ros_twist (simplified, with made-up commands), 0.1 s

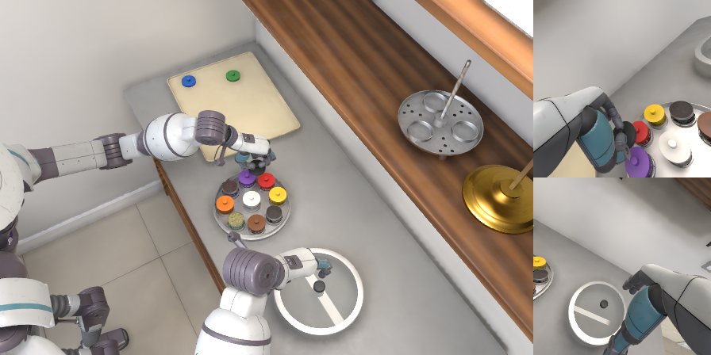R 707 -294 271, 0 0 -100, 100 0 0, 119, tips 21 -14 152, 30 130 154, 6 130 155. L 796 152 112, 7 0 -100, -99 15 -7, 2, tips 24 -41 133, 27 -70 135, 9 -56 79. Base. Camera 490 -639 1353, 21 50 -84, 92 -40 0

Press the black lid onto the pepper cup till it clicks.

right_twist: {linear: {x: 0.000, y: 0.000, z: 0.000}, angular: {x: 0.00, y: 0.00, z: 0.00}}
right_gripper: {position: 0.119}
right_thumb: {thumb_x: 0.000, thumb_y: 0.000, thumb_z: 0.000}
right_index: {index_x: 0.000, index_y: 0.000, index_z: 0.000}
right_middle: {middle_x: 0.000, middle_y: 0.000, middle_z: 0.000}
left_twist: {linear: {x: 0.001, y: -0.277, z: -0.024}, angular: {x: 0.03, y: -0.08, z: -0.19}}
left_gripper: {position: 0.000}
left_thumb: {thumb_x: 0.000, thumb_y: 0.000, thumb_z: 0.000}
left_index: {index_x: 0.000, index_y: 0.000, index_z: 0.000}
left_middle: {middle_x: 0.000, middle_y: 0.000, middle_z: 0.000}
cmd_vel: {linear: {x: 0.000, y: 0.000}, angular: {z: 0.00}}
